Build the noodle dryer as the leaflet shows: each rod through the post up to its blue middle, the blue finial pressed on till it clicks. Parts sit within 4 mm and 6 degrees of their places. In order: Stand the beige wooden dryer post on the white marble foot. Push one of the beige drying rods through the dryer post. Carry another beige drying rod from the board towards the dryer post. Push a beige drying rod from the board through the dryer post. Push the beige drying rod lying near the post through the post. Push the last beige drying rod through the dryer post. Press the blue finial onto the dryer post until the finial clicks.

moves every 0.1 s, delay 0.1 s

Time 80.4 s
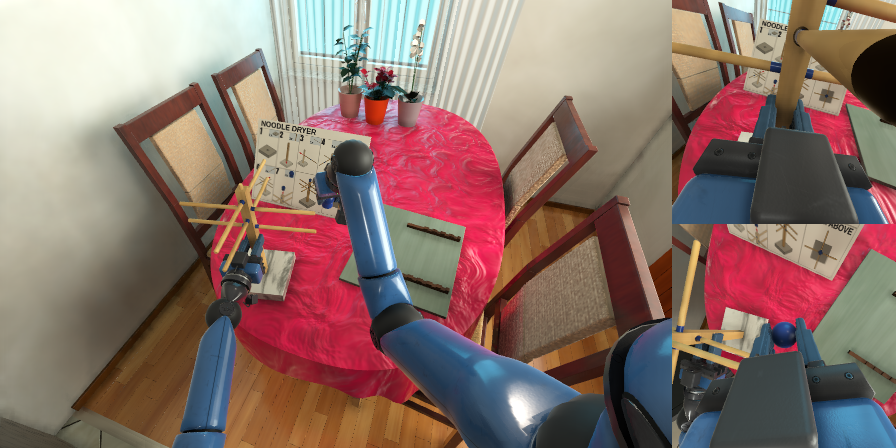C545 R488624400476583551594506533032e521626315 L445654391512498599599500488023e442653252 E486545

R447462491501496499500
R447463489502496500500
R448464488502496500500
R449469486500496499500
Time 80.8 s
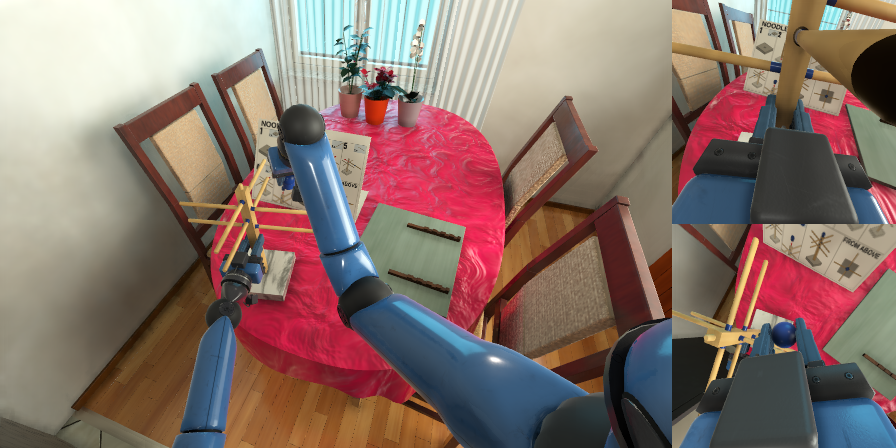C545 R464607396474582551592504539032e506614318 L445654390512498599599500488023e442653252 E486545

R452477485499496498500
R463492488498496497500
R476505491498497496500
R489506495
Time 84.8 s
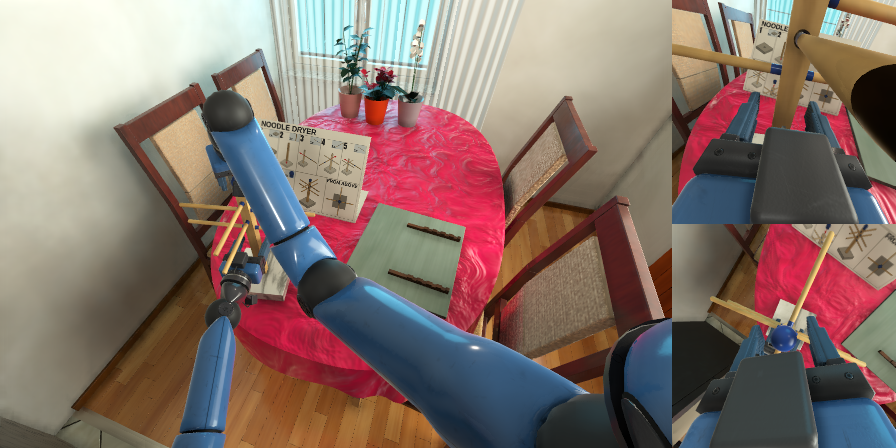C545 R443607390478588543589500545060e496605316 L444654390512498599599500488066e442653252 E486545

hold
R500498498
R503489494
R506480490501500501534 L500499498500500500528
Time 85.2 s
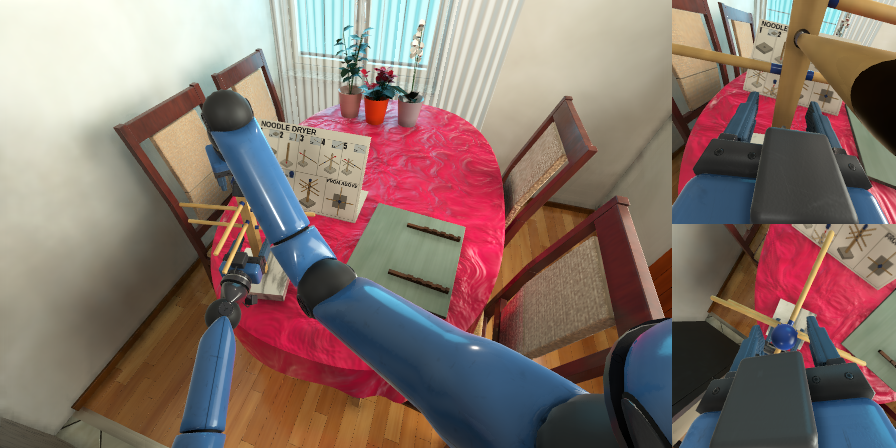C545 R444605389478588543589500545060e496605316 L445654390512498599599500488066e442653252 E486545

R508477486505500503500 L499499488
R510479483508500506500 L497500475
R511483483511500509500 L496499462
R512486484513500510500 L495498454
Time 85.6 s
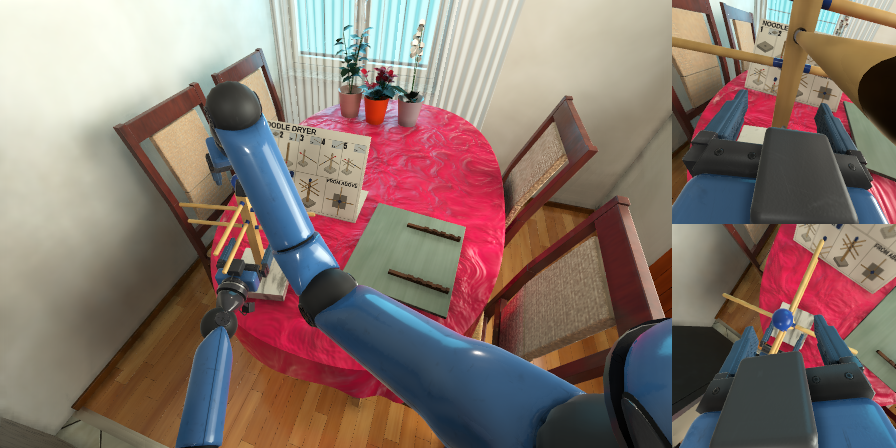C545 R448596382471580553589503545093e497612312 L443654380512499599599500488094e442656242 E486545

R513487484514500511500 L494499450
R512486484514500511500 L494499450
R512486485514500510500 L495499451
R512487485514500510500 L495499454
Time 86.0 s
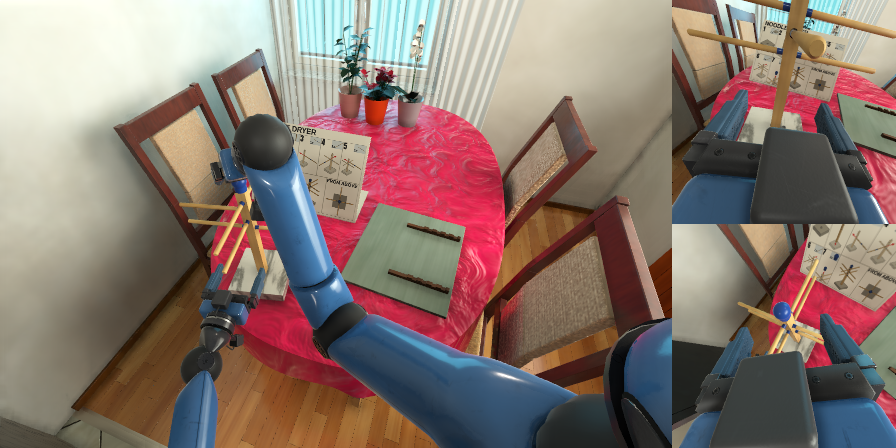C545 R453590375459560568588508546094e503624305 L440654358512499599599500488094e444657220 E486545

R511489486512500509500 L496499463
R508491490509500507500 L497499474
R504495495 L499499487
R501499499501500501500
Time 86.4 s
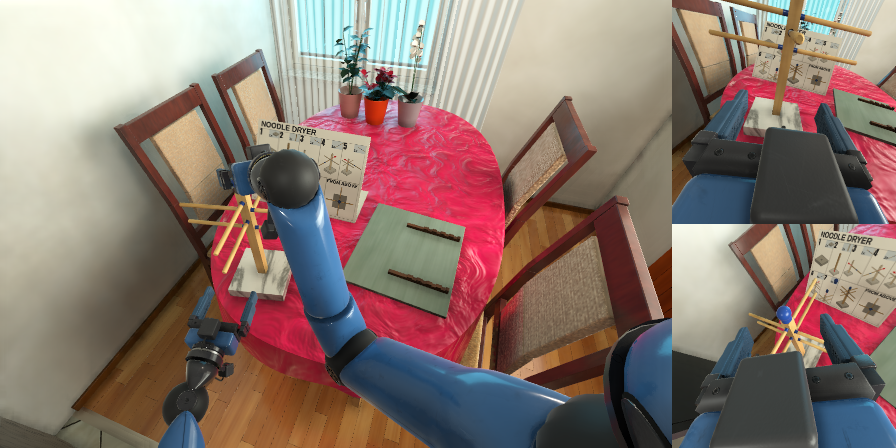C545 R457586371453546575587511548094e506632301 L439654346512499599599500488094e446656209 E486545

hold
hold
hold
L500499499
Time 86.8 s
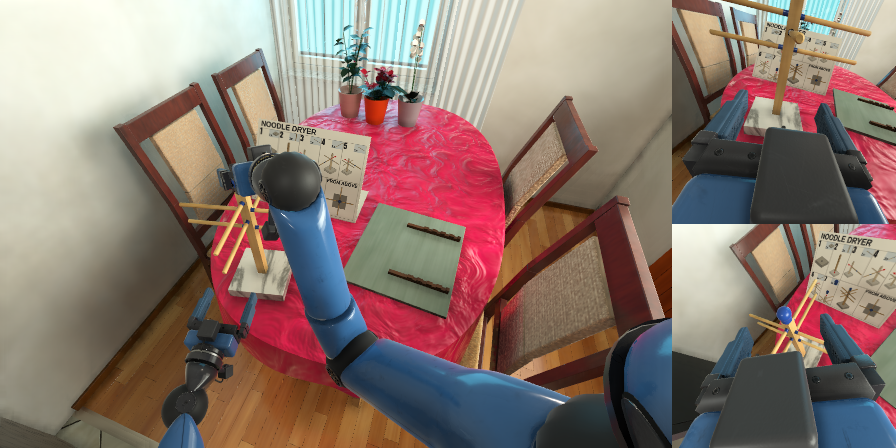C545 R457586370453546575587511548094e507632300 L439654346512498599599500488094e447656209 E486545

hold
L500500499
hold
L500500500
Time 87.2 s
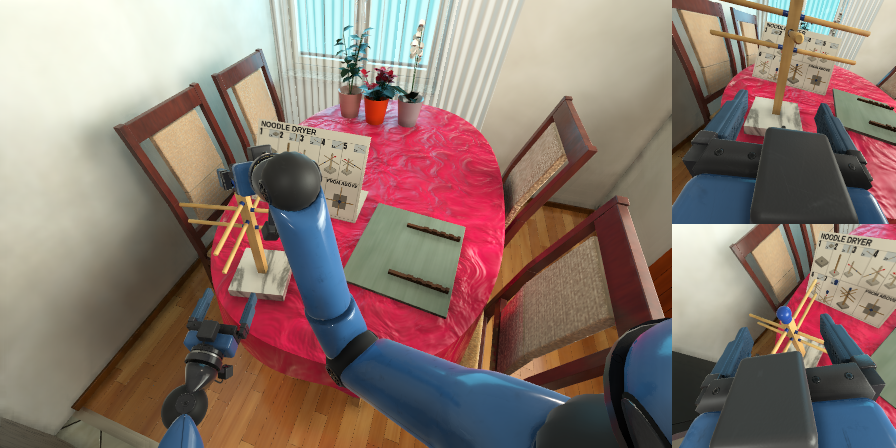C545 R457586370453546575587511548094e507632300 L439654346512498599599500488094e447656209 E486545

hold
hold
hold
hold
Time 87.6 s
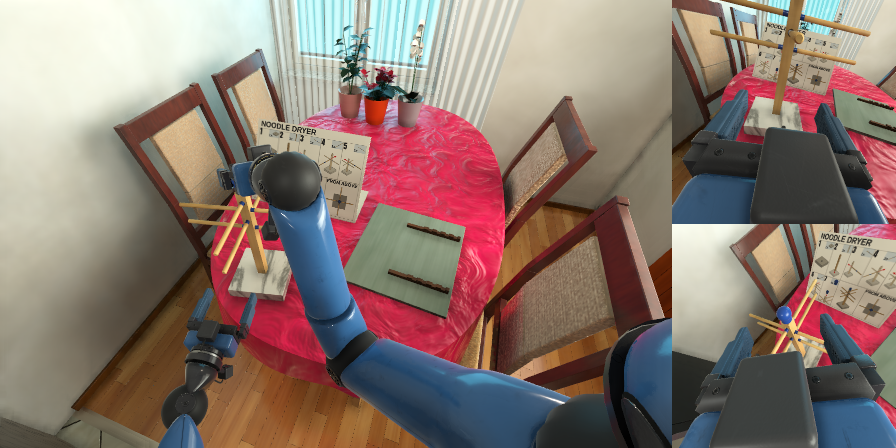C545 R457586371453546575587511548094e507632300 L439654346512498599599500488094e447656209 E486545

hold
hold
hold
hold
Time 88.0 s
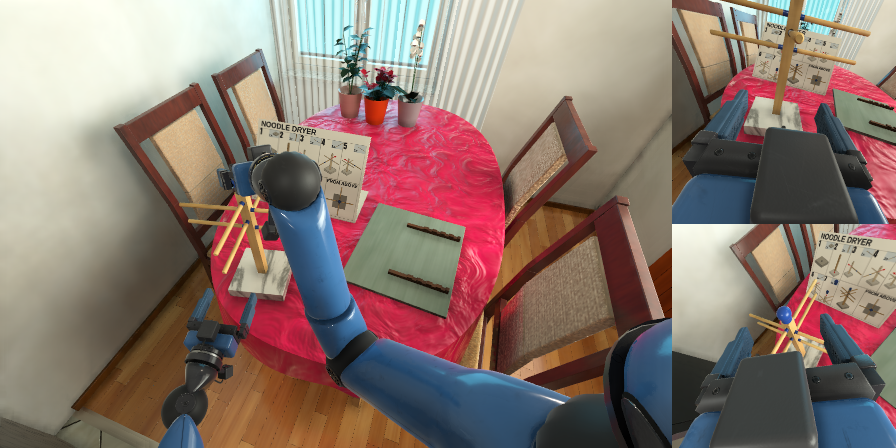C545 R457586371453546575587511548094e507632300 L439654346512498599599500488094e447656209 E486545

done
